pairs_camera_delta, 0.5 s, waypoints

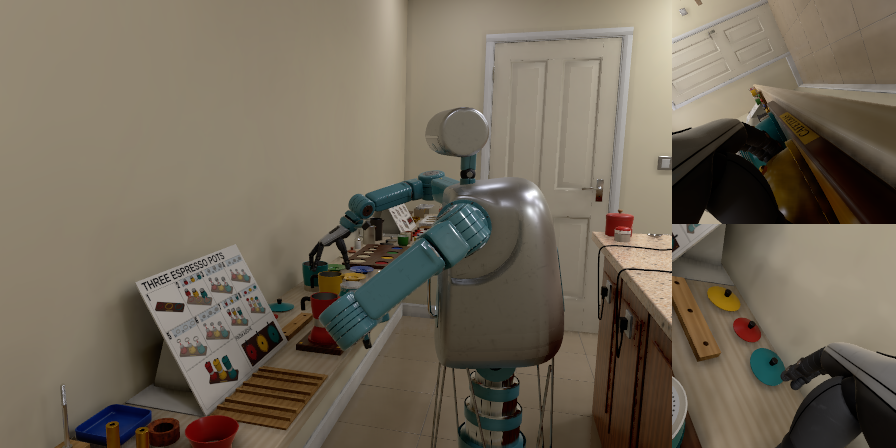R -17 139 1788, 0 99 15, -99 2 -11, 96, tips 15 -9 124, 24 102 125, 7 103 125. L 14 265 1577, -76 24 60, -59 12 -80, 86, tips 15 3 124, 23 -98 125, 7 -99 125. Base. Camera 551, 0 -99 -16

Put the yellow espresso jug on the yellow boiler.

R: position x=+1 y=+5 z=+94 rotation rx=+0.2 ry=-21.8 rz=-2.5 thumb thumb_x=+0 thumb_y=+0 thumb_z=+1 index index_x=+0 index_y=+0 index_z=+0 middle middle_x=+0 middle_y=+1 middle_z=+0 | L: position x=-1 y=+1 z=+1 grip=-6 thumb thumb_x=+0 thumb_y=-1 thumb_z=+0 index index_x=+0 index_y=+1 index_z=+0 middle middle_x=+0 middle_y=+10 middle_z=+0 | base forward=+0 left=+0 turn_left=+0.0
